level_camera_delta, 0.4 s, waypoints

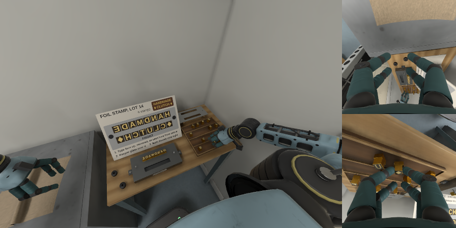R 241 562 356, -34 89 32, -69 0 -72, 13, tips 19 -15 131, 19 14 132, -19 12 131, -19 -12 131. L -407 436 117, 29 96 6, -22 0 98, 33, tips 19 25 131, 19 -24 131, -19 -24 131, -19 24 131. Base. Head -28 45. Camera 1455, 0 71 71, 100 0 0

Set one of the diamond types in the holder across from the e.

R484467494501491500487t500523489i500468480m500471482r500529482 L500500500500500500499t500499500i500500500m500500500r500500500 B500500500
